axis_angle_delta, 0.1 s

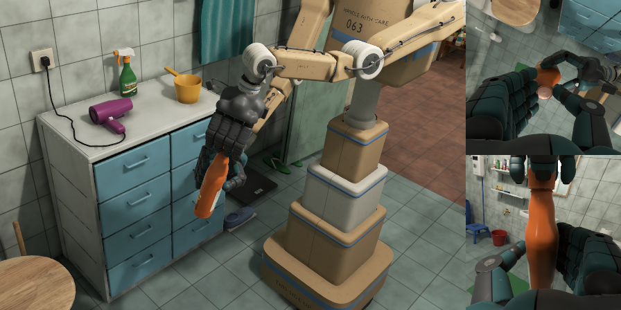R 734 -70 945, 91 41 0, 40 -89 23, 54, tips 0 -46 180, 43 34 183, 14 34 183, -14 34 183, -43 34 183. L 723 -36 1084, 20 -17 -96, -89 -45 -10, 29, tips 0 33 179, 43 -22 183, 14 -22 183, -14 -22 184, -43 -22 183. Camera 1528 739 1792, -61 -57 -55, -71 70 6

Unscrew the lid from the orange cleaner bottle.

right position: -0.1 -0.1 0.2; rotation: 0.85 -0.53 0.08 0.6; gripper: 3.9; thumb: 0.0 1.9 -0.4; index: 0.0 -1.1 -0.3; middle: 0.0 -0.9 -0.2; ring: 0.0 -0.9 -0.2; little: 0.0 -0.9 -0.2
left position: 0.0 0.2 0.0; rotation: -0.19 0.17 0.97 25.9; gripper: 1.5; thumb: 0.0 -1.8 -0.5; index: 0.0 0.8 -0.3; middle: 0.0 0.8 -0.3; ring: 0.0 0.9 -0.3; little: 0.0 0.8 -0.3
